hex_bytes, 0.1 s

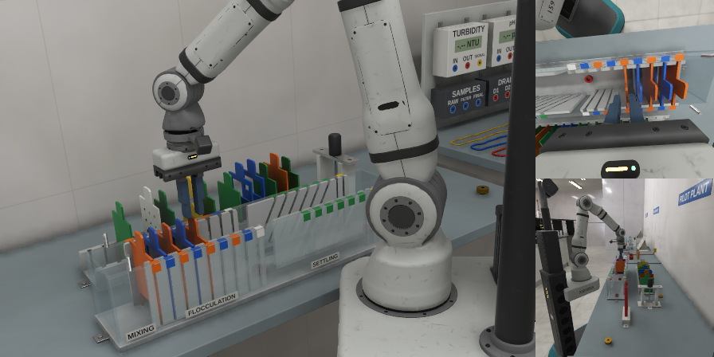R -165 436 1044, 0 100 1, -84 0 -55, 14. Base. Camera 1422, -2 35 94, 100 7 0

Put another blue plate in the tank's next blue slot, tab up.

74B73B7CD800800800D84800800800
